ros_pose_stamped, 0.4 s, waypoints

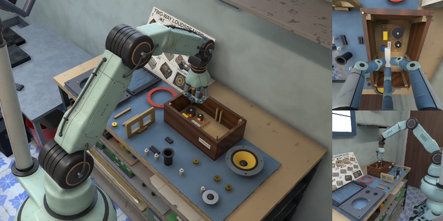R 561 26 184, 1 1 -100, 87 -48 0, 10, tips 0 -12 146, 12 7 146, -12 7 145. Base. Camera -233 -644 1115, 49 52 -70, 73 -68 0
pose: {position: {x: 0.5605, y: 0.0259, z: 0.1838}, orientation: {x: -0.862, y: -0.508, z: -0.005, w: 0.001}}
gripper: {position: 0.0104}
thumb: {thumb_x: 0.0000, thumb_y: -0.0122, thumb_z: 0.1457}
index: {index_x: 0.0120, index_y: 0.0066, index_z: 0.1459}
middle: {middle_x: -0.0119, middle_y: 0.0069, middle_z: 0.1453}
base: {forward: 0.0000, left: 0.0000, turn_left: 0.000}

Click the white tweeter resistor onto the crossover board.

pose: {position: {x: 0.5661, y: 0.0101, z: 0.1141}, orientation: {x: -0.868, y: -0.496, z: -0.002, w: -0.001}}
gripper: {position: 0.0000}
thumb: {thumb_x: 0.0000, thumb_y: 0.0007, thumb_z: 0.1384}
index: {index_x: -0.0052, index_y: -0.0051, index_z: 0.1339}
middle: {middle_x: 0.0043, middle_y: -0.0021, middle_z: 0.1352}
base: {forward: 0.0000, left: 0.0001, turn_left: 0.000}
